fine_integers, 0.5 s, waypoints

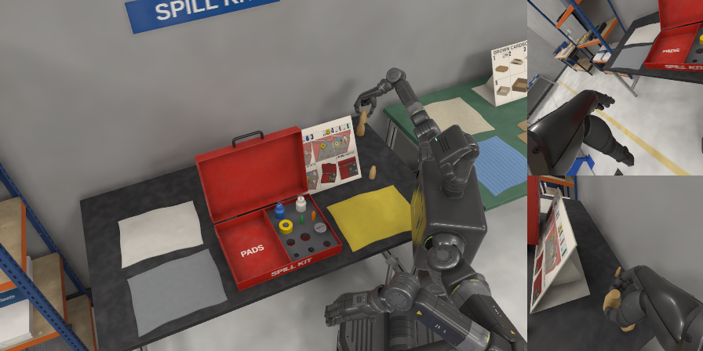R 252 -706 204, 8 34 -94, 98 -20 1, 27, tips 15 25 124, 24 66 125, 6 68 125, -10 42 56, -22 42 51. L 268 395 338, 0 0 -100, -100 0 0, 96, tips 15 12 123, 21 -106 124, 4 -106 125, -13 -107 122, -28 -104 102. Base. Camera 341 983 1484, 17 -68 -71, -98 -19 -5
25250,-70625,20368,-22388,-18365,-4134,2697,1512,2496,12432,2359,6607,12535,575,6780,12505,-994,4215,5601,-2186,4187,5074,26779,39453,33765,-22214,22212,-3,9600,1504,1198,12309,2111,-10566,12424,398,-10619,12530,-1255,-10691,12154,-2815,-10436,10222,0,0,0

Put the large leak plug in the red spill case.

20865,-63331,22604,-21983,-19480,-3192,1201,1605,3853,12054,2261,5979,12422,645,6051,12329,-1006,4234,5590,-2118,4108,5136,26763,39471,33760,-22218,22218,-22,9600,1501,1198,12309,2112,-10566,12424,398,-10619,12530,-1256,-10691,12154,-2815,-10436,10223,-5,-1,-5
